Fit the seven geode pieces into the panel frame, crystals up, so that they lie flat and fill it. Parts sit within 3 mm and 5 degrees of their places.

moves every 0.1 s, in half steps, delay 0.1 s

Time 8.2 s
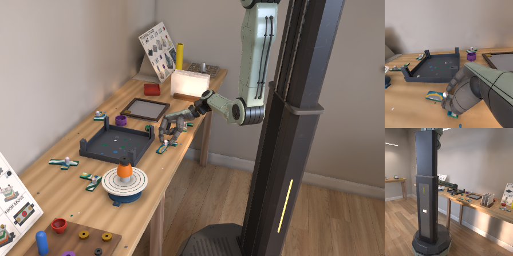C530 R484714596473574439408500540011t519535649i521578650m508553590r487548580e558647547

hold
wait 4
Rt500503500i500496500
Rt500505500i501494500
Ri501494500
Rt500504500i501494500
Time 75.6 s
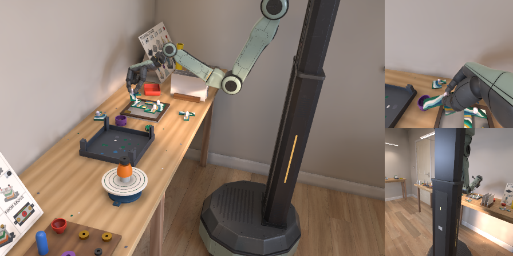C530 R438687666479582446406499535002t520541649i522570650m508554577r487551568e558671670

B500500473
Rt501507497 B500500478
B500500482
R500500498 B500500487
B500500492
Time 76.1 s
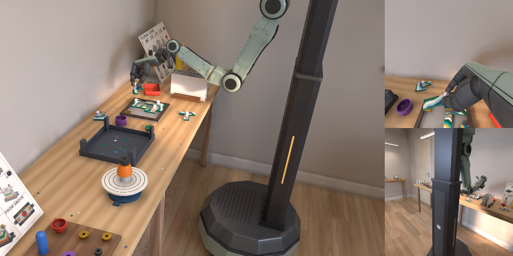C530 R440686683474582449410499544002t520541648i522570650m508554577r487551568e560671675

R500500498
hold
hold
hold
R502502496500494500500
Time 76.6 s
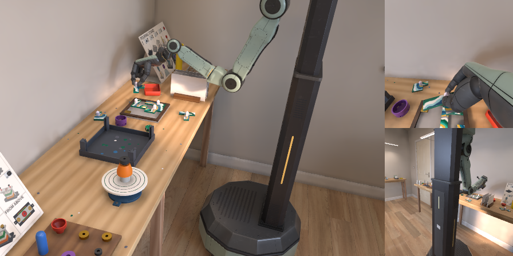C530 R440686685473582449411499545002t520541648i522570650m508554577r487551568e560671676

R502506492500488500500
R502512484500480500500
R503518476500470500500
R501522468498460502500
R499524464498454502500
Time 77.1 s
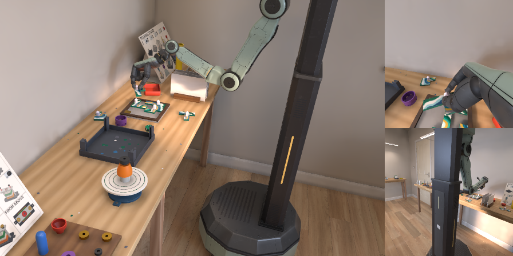C530 R441690681484582445404499527002t520541648i522570650m508554577r487551568e558670677

R499524466498452500500
R499524466498450500500
R501522470500450502500
R501518470500452502500
R501516468498450500500
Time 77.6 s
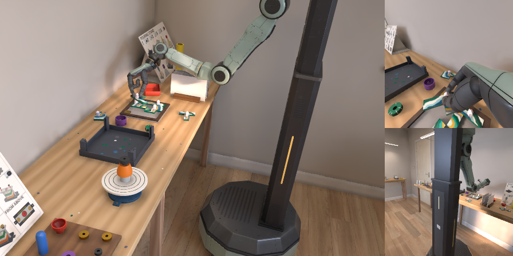C530 R442697671510581443402498481002t520541648i522570650m508554577r487551568e547665682

R501514468498450500500
R501512470500456500500
R503512470500460500500
R503510472500468500500
R503508478500476500500
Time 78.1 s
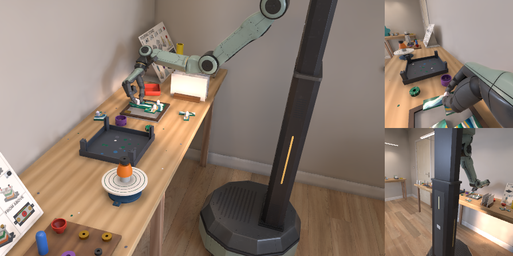C530 R444701663533581451419497441002t520541648i522570650m508554577r487551568e530654685

R502508484500482500500
R500508490500490500500
R500504496500496500500
hold
R500498500
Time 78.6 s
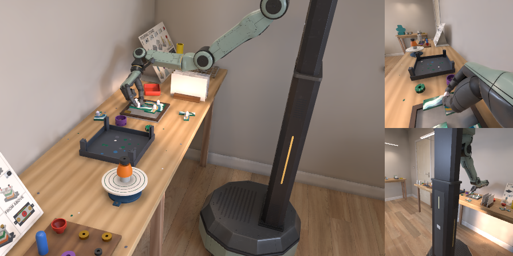C530 R444703660538581455427497432002t520541648i522570650m508554577r487551568e523648685

hold
hold
Rt500507499
hold
hold
hold
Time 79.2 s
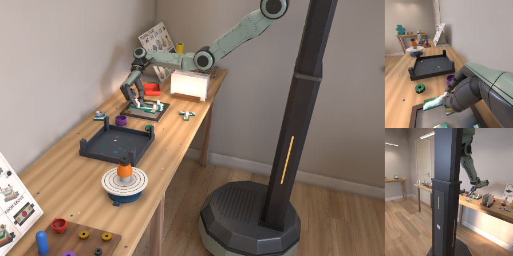C530 R444702660538581455426497432002t519541649i522570650m508554577r487551568e524648685

R500504500
R500510500
R500518500
R500526500
R502526500
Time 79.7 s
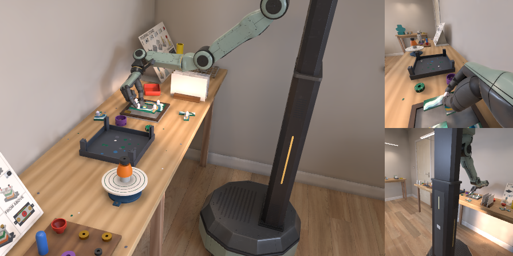C530 R444705660538581455426497432002t519541649i522570650m508554577r487551568e523648685

R500522500
R500518500
R500514500
R500512500
R500508500
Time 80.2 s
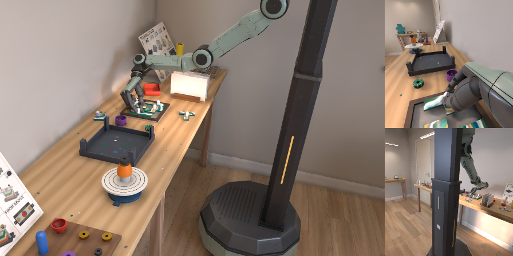C530 R445711659539580455427497432002t519541649i522570650m508554577r487551568e522646685

R500506500
R500506500
hold
hold
hold
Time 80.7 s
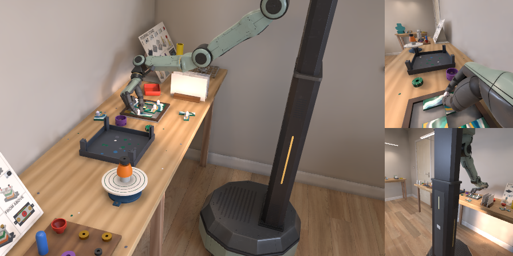C530 R445712660538581455426497432001t520541649i521571650m508554577r487551568e521646686

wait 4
Rt500503499i500496499
Rt500499500i500499500
Ri500501500
Rt500499500
Rt500499500i500501500
Rt500498500i500501500
Rt499494500i499505499m500500501r500500501
Rt499492500i499506499m500499506r500498505
Rt499492500m500500505r500499506
Rt499493500i500502500m500501505r500499507
Rt499497500m500502504r500499506
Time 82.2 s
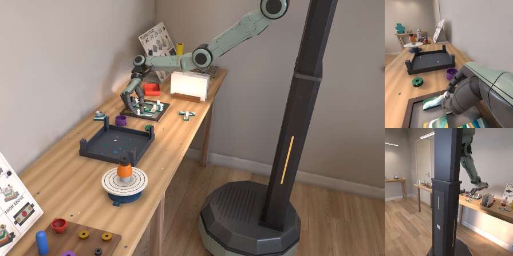C530 R445712660538581455426497432012t520534648i521578650m508553581r487550573e521646685

Rt500502500i500499500m500500503
Rm500500503r500499503
Rt500503500m500500502
Rm500500502
R500492500m500500502
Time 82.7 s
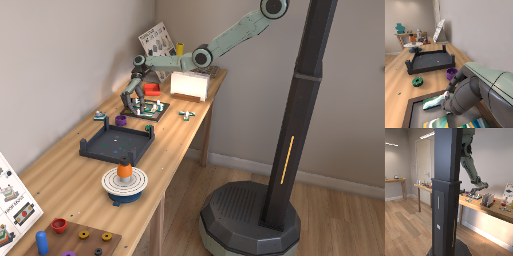C530 R445713660538581455426497432013t520534649i521578650m508554586r487548580e521646686

R500480500m500499502
R504472502
R512466504m500499501
R530470513502500500500m500499501
R551482523504498502500
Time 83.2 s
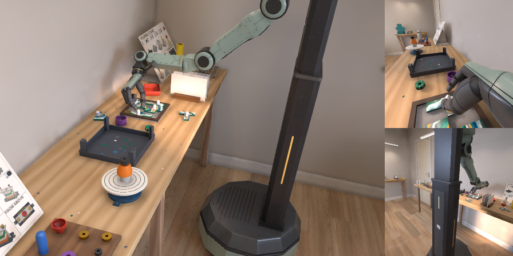C530 R446706660538581455426497432012t519534648i521578650m508553589r487548580e524649685

R569492528
R579494530502500502500
R585496532504502502500
R589498532506504502500
R589494530506508500500
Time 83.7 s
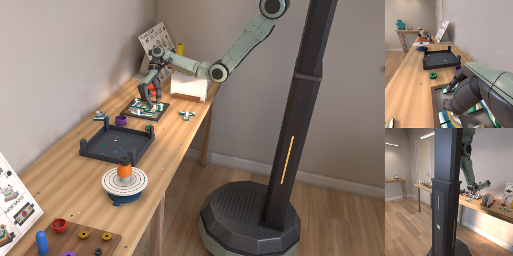C530 R469703670533585459425498434012t519534648i521578650m508552589r487548580e548665683

R589490528506512500500
R587488526506516500500
R589484524506522500500
R589480524506526500500
R572488516504522500500
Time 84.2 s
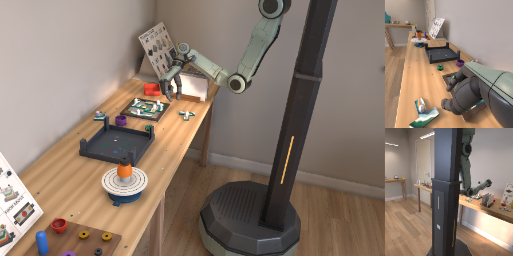C530 R491700677525588459415499447012t519534648i521578650m508552589r487548580e568673678

R548498507504516500500
R526504503502508498500
R510506500500504498500
R502504498
hold
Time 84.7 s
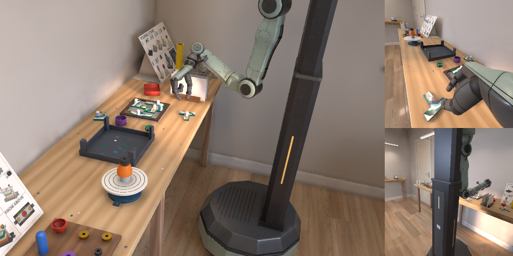C530 R500699678519589459409500458012t519534648i521578650m508552589r487548580e581676672

hold
hold
hold
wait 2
R504508496
R506516490
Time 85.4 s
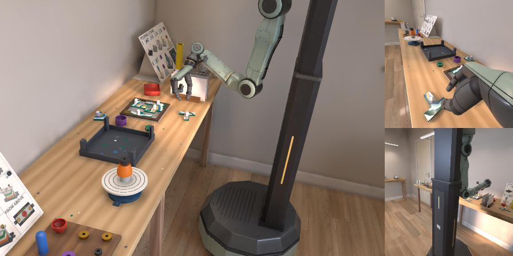C530 R500699678520589459410500457012t519534648i521578650m508552589r487548580e581676672

R509524480
R511532474
R515540470
R515542470
R513536474
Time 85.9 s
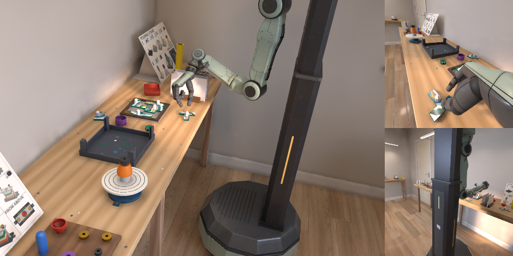C530 R503707673520589459410500457012t519534648i521578650m508552589r487548580e587677667

R511528480
R506520486
R504512490
R502506494
hold
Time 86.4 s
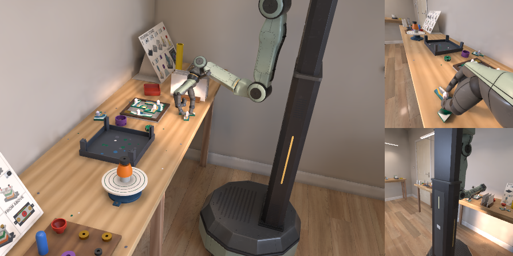C530 R505714667520589459410500457012t519534648i521578650m508552589r487548580e592677664

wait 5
Rt500503500i500498500
Rt500504500i500496500
Rt500504500i500496500
Rt500504500i500496500
Rt500504500i501496500
Rt500504500i501496500
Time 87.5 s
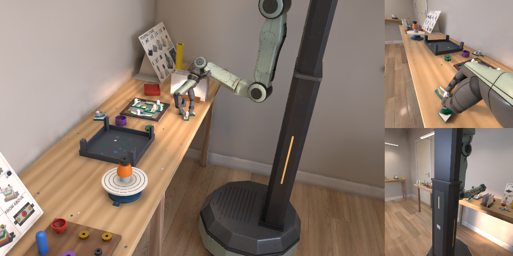C530 R505714667520589459410500457005t520539649i521574650m508552589r487548580e592677664

Rt500501500i501495500
Rt500502499i500497499r500500499
Rt500506498i500494498m500500497r500500497
Rt501507498m500500496r500500496
R500492500t501508498i501494498r500500496
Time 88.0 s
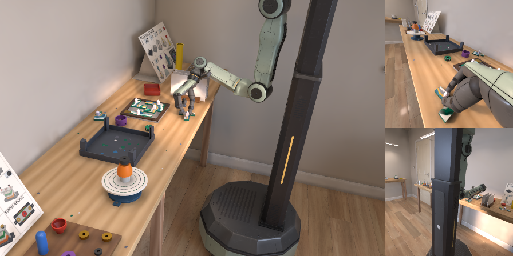C530 R505714667520589459410500457002t519540648i521571650m508552589r487548579e592677664

R500478500m500500496r500500497
R494468498500502500500m500500496r500500497
R484464492500510500500m500500496r500500497
R466462483500524500500m500500496r500501497
R441460474500540500500m500500496r500501497
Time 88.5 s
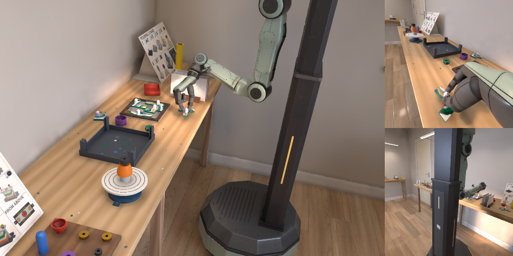C530 R503708666518589458408500460001t519541648i521571650m508553582r487548573e592677664

R425460474500550500500
R421460480500554502500m500501497r500501498
R424462488502554502500
R432468494502554502500
R442474500500554502500r500501499
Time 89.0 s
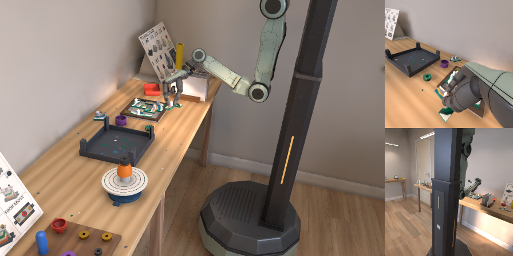C530 R481696661497590456400501509002t519541648i521571650m508554577r487550569e591677665

R454482505500554502500
R464490507502554502500
R472498509502554502500
R478502507500552502500
R484508504500550500500
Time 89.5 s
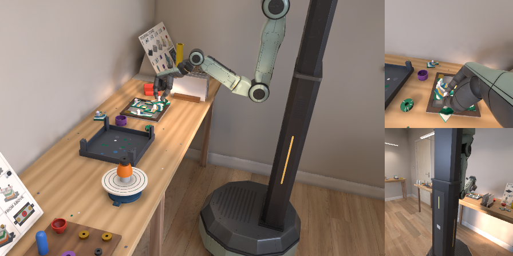C530 R470693662477589462415501553002t519541648i521571650m508554577r487551568e591677664

R486512502502550500500
R488516502502550500500
R488516498502550500500
R488520496502548500500
R488522496500542500500
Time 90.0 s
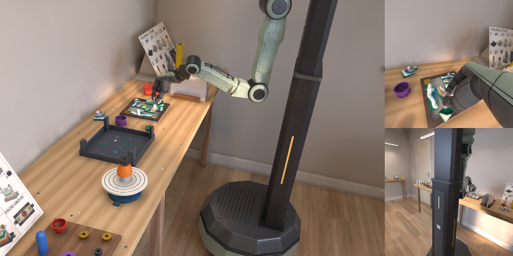C530 R466696663461589477450500586002t519541648i521571650m508554577r487551568e587677664

R488522496500534498500
R486516496500526498500
R488514496500518500500
R492510498500510500500
hold
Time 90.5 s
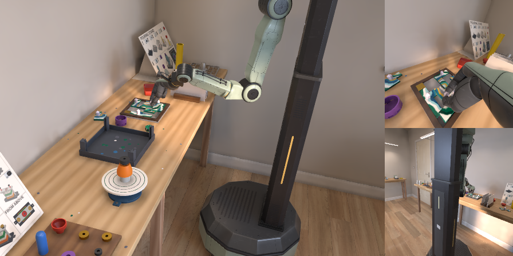C530 R462702663456589490478500597002t519541648i521571650m508554577r487551568e578676661

hold
hold
hold
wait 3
R500504500500498498500
R500508498500498496500
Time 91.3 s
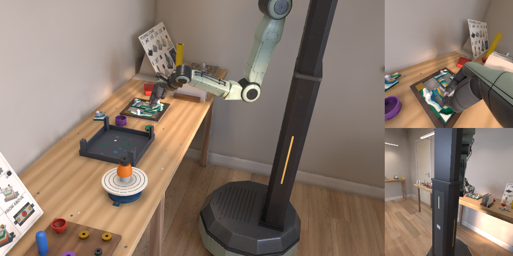C530 R462702663456589491479500598002t519541648i521571650m508554577r487551568e577676660

R500518498
R500526500500500498500
R502528500
R502524500
R500518500
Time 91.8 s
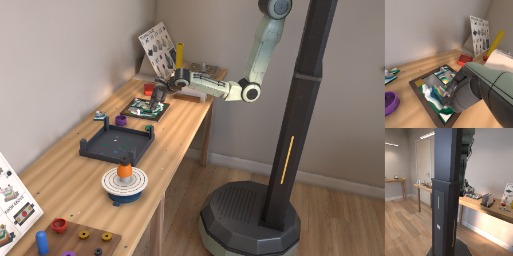C530 R462708662459591491478500598002t519541648i521571650m508554577r487551568e577676661

R500512500
R500508500
R500506500
R500504500
R500504502
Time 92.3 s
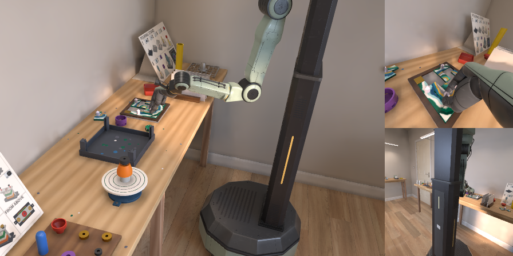C530 R462711662459590490478500598002t519541648i521571650m508554577r487551568e578676661

R500504502
R500504500
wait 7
Rt501503499i500497499
Rt500499500i500499500
Ri500501500
hold
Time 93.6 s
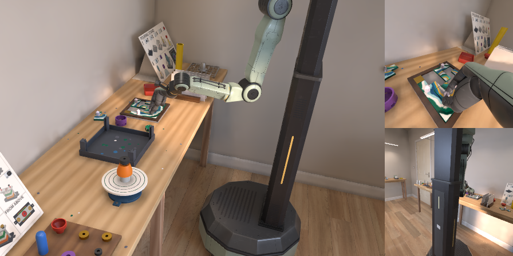C530 R462712662459590490478500598003t519540648i521572650m508554577r487551568e578676661

Rt500499500i500501500
Ri500501500
Rt500495500i499505500
Rt500496500
Rm500500502r500499503
Rm500497505r500499506
Rt500499500m500499508r500497508
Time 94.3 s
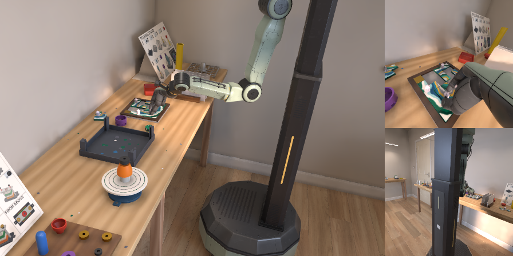C530 R462712662459591490478500598010t519536648i520577650m508554578r487550570e578676661

Rm500500505r500499506
Rm500500503r500499505
Rm499500503
Rr500500502
R500494500m500500503
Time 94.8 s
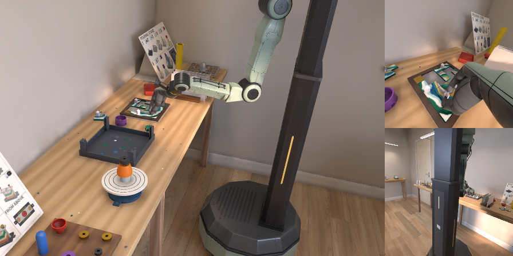C530 R462712662459591490478500598010t519535648i520578650m508552585r487548579e578676661

R500480500m500500503
R504468506500498500500
R510460516500494500500m500501502
R525454537500486502500
R542446567498480504500
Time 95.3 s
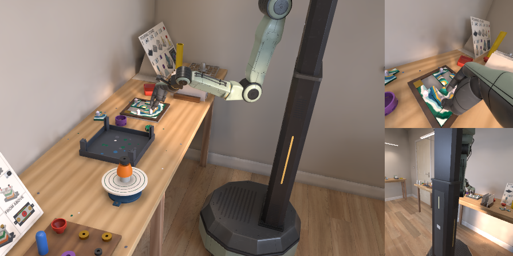C530 R463704665459590489475500597011t519535648i520578650m508552589r487549579e579676661

R552440583498478504500
R554442586500482504500
R552446581500486504500
R548452577500488502500
R546454575500490502500
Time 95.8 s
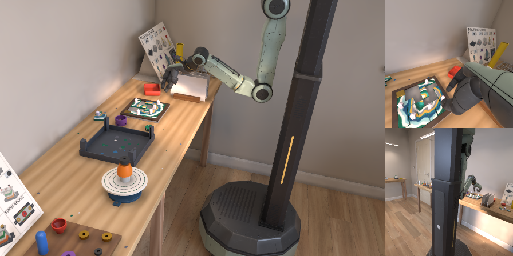C530 R477689687459589480458501591011t519535648i520578650m508553589r487549579e594677664

R546458577500494502500
R546460579500498502500
R546464577500500502500
R546468577500500504500
R548470579
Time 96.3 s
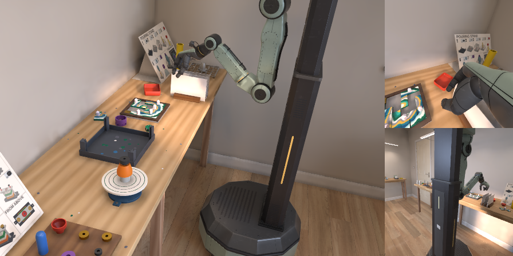C530 R490677708457587477453501588011t519535648i520578650m508553589r487549579e596677662

R548476581500502502500
R548480581500504502500
R550486583500506502500
R552494587500506502500
R553502592500506502500
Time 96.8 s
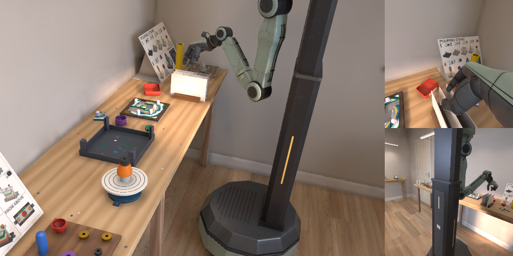C530 R504672731454586477455500590011t519535648i520578650m508553589r487549579e591677665

R555512596498506502500
R557522600498506502500
R557534602500506502500
R555546600500504502500
R551556593500502502500
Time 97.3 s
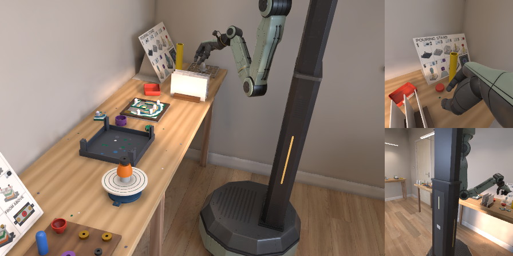C530 R519678759450584477459500591011t519535648i520578650m508553589r487549579e588676675

R548564587500500502500
R540572577500498502500
R530572565500498502500
R517560542502498500500
R505544524502498500500
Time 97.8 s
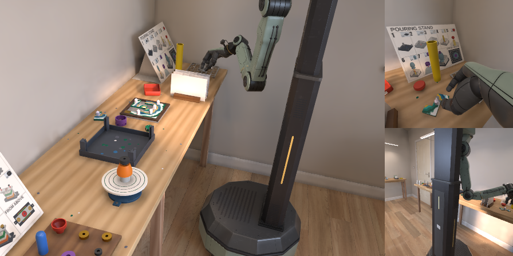C530 R531696780448582475457501590011t519535648i520578650m508553589r487549579e588675686

R500528508502498500500
R496514500
hold
hold
hold
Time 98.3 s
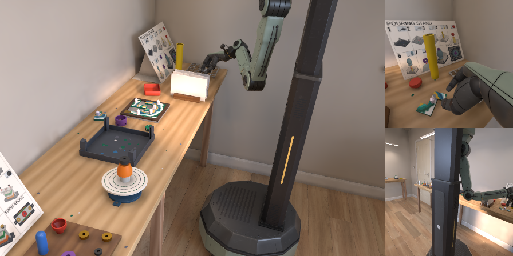C530 R531701782448582475456500590011t519535648i520578650m508553589r487549579e588674687

hold
R500500500
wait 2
R494506498
R488514494
R478522489
R472530485
R466536483
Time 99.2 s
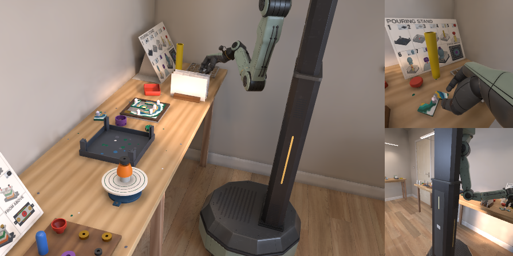C530 R528704781448582475456500590011t519535648i520578650m508553589r487549579e588674686

R466536483500500500500
R470530485
R476524487
R482518490
R490510494
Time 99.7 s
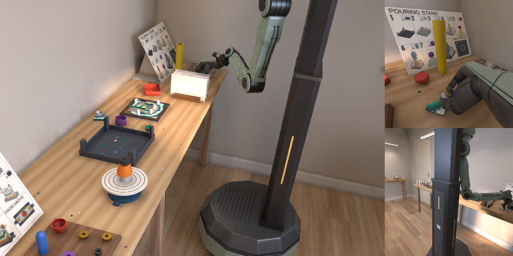C530 R519713777449582475456500590011t519535648i520578650m508553589r487549579e587675683

R496504498
hold
hold
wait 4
Rt500503500i500496500
Rt501504500i501495500
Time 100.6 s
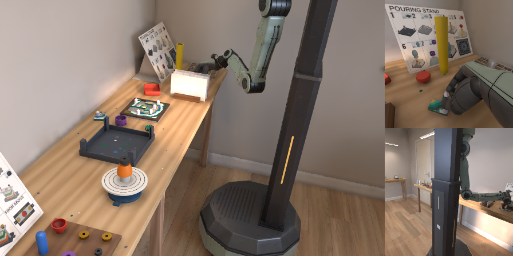C530 R518714776449582475456500590010t519535648i521577650m508553589r487549579e587675682

Ri501495500
Rt500504500i501495500
Rt500503500i501495500
Rt499504500i500495500
Rt500501500i500497499
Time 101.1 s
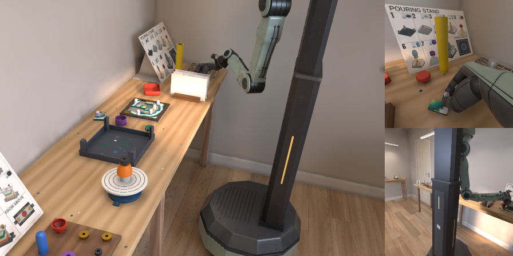C530 R518714776448582475456500590003t520539649i522571651m508553589r487549579e587675682

Rt501505498i501494497m500500497r500500498
R498494500t501506498i501493497m500499496r500500496
R498482500t501508498i501493498
R500460500m500500496r500500497
R500436498m500500496r500500497
R494416492500498500500m500500496r500500497
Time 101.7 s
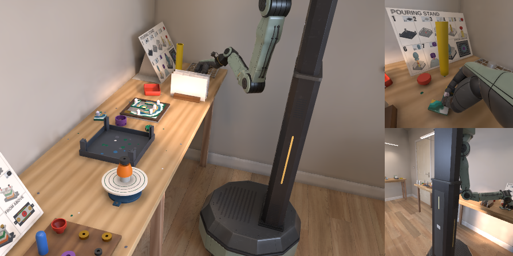C530 R518710776448582475456500590001t520540648i521570650m508552585r487549575e587675682

R485400482498496500500m500500496r500501497
R473394469498492500500m500500496r500501497
R461398457500490500500
R451408447498488500500m500501497r500501497
R444418438498484500500
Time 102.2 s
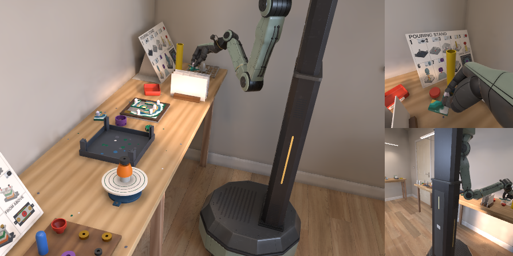C530 R512683769450582473452499588001t520540648i521570650m508552579r487550571e584674686

R436430430498480502500
R430442422498476502500
R426460416498474500500
R424476414498472500500
R424496410498468502500
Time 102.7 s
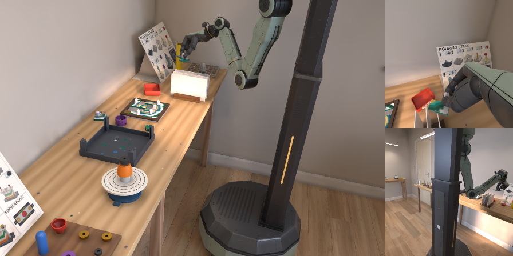C530 R495666749456582464437500578002t520540648i521570650m508553577r487550568e577673689

R427514408500468502500
R431530408500468502500
R435542408498470502500
R436552410498472502500
R440560414500474500500
